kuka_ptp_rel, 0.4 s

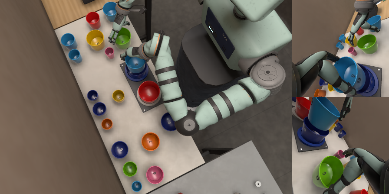R joints 94 98 -101 134 -133 40 -142, 432 -269 93, 0 0 -100, 89 45 0, 81, tips 13 -21 98, 18 100 98, 4 100 99. L joints 87 24 -60 111 84 -107 97, 435 -98 163, 0 0 -100, -83 56 0, 81, tips 13 12 103, 18 -88 105, 3 -85 106. Torso joints 199. Base. Camera 546 258 1050, -9 -20 -98, -90 44 -1

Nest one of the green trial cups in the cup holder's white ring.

R: PTP_REL {A1 -2.58, A2 -1.55, A3 -0.08, A4 -0.95, A5 -3.88, A6 -1.30, A7 3.18}
R: SET_thumb({thumb_x 0.0, thumb_y 5.2, thumb_z 3.1})
R: SET_index({index_x 0.0, index_y -4.9, index_z 2.6})
R: SET_middle({middle_x 0.0, middle_y -4.2, middle_z 3.1})
L: PTP_REL {A1 -1.45, A2 -0.06, A3 0.45, A4 -0.31, A5 -1.40, A6 1.67, A7 -1.15}
L: GRIP(70.2)
L: SET_thumb({thumb_x -0.1, thumb_y 8.9, thumb_z -2.0})
L: SET_index({index_x -0.1, index_y -4.6, index_z -1.0})
L: SET_middle({middle_x -0.2, middle_y -2.3, middle_z -0.3})
